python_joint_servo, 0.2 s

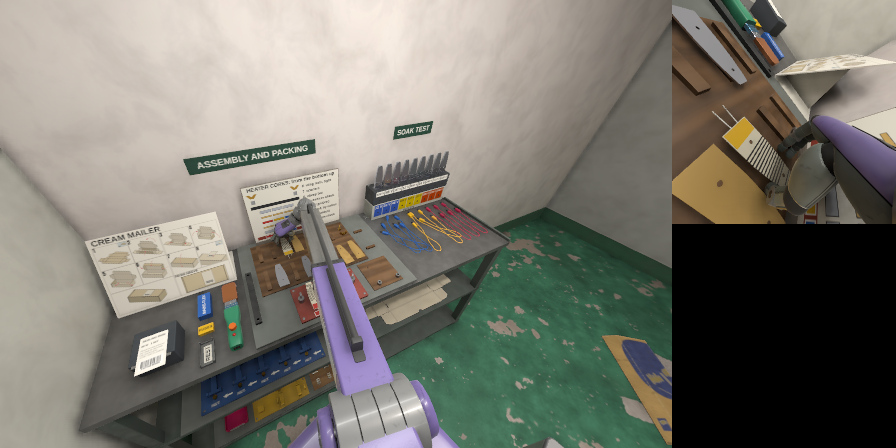R joints 27 83 319 43 -82 -112, 821 -251 835, 24 -1 -97, 27 96 6, 45, tips 15 17 122, 24 78 123, 6 77 123, -9 31 78, -18 32 70. Torso joints 626. Base. Camera 21 113 1618, 59 -52 -62, -66 -75 0
arm.servo_j([0.473, 1.447, 0.319, 0.747, -1.426, -1.947])
arm.gripper.move(0.045)
arm.move_thumb(0.015, 0.017, 0.122)
arm.move_index(0.024, 0.078, 0.123)
arm.move_middle(0.006, 0.077, 0.123)
arm.move_ring(-0.009, 0.031, 0.078)
arm.move_little(-0.018, 0.032, 0.070)
torso.move(0.626)
base.move(0.000, 0.000, 0.000)

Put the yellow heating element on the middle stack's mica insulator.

arm.servo_j([0.470, 1.449, 0.319, 0.726, -1.455, -1.913])
arm.move_thumb(0.014, 0.017, 0.122)
arm.move_ring(-0.009, 0.031, 0.077)
